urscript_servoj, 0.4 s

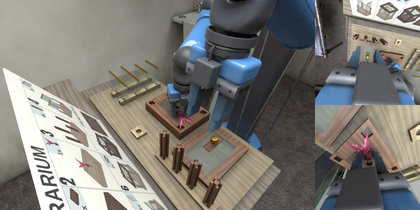R joints -24 8 77 -3 -89 -34, 435 -69 74, -5 -8 -100, 85 -52 0, 40. L joints -11 25 93 -1 -110 8, 591 125 301, 15 0 -99, -4 -100 0, 42. Torso joints 831. Base. Camera 809 249 540, -48 -57 -67, -76 65 -2
servoj([-0.4242, 0.1419, 1.3416, -0.0563, -1.5605, -0.5946]) # right
rq_move(146) # right
servoj([-0.1853, 0.4446, 1.6215, -0.0241, -1.9190, 0.1334]) # left
rq_move(142) # left
set_torso([0.831])
set_base([0.000, 0.000, 0.0000])

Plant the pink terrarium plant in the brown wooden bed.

rq_move(255) # right
